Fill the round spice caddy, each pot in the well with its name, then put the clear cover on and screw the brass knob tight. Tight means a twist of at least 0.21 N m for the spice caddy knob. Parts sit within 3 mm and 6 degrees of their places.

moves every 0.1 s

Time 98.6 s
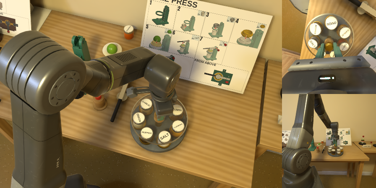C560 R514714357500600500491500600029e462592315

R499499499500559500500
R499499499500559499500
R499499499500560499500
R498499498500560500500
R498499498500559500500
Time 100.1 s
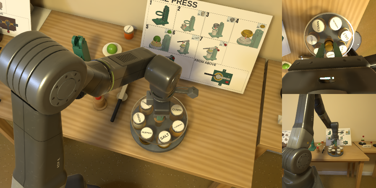C560 R515714357501600500487500401029e462592315

R497499499500559500500
R497499499500559501500
R497499499500560500500
R497499499500560500500
R497499500501559500500
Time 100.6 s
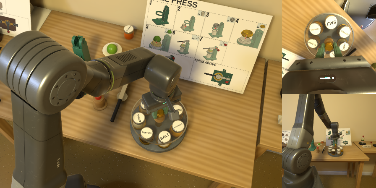C560 R515714357500600500405500469029e462592315

R497499500501557500500
R497499500501549500500
R497499500500537500514
R497499500500520500510
hold
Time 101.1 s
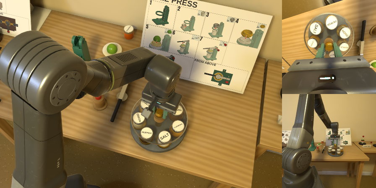C560 R515714357500600500410500544029e462592315

hold
R498499499
hold
hold
hold
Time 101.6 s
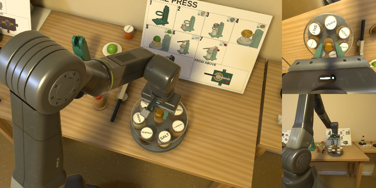C560 R514714357500600500410500545039e462592315

hold
hold
R499499499500488500500
R499499499500473500500
R500500499501460500500
R500500499501451500500
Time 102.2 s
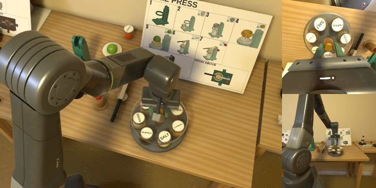C560 R514714357500600500400500500039e462592315

R499499499500446500500
R499499499500445500500
R500499499500445500500
R500499499500446500500
R499499499500446500500
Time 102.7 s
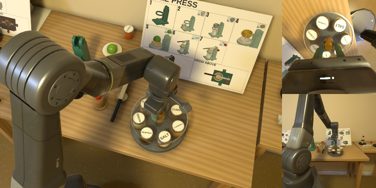C560 R514714357500600500440500420039e462591315

R499500499500445500500
R500500499500445501500
R500499499500446501500
R500499499500446500500
R499499499500445500500
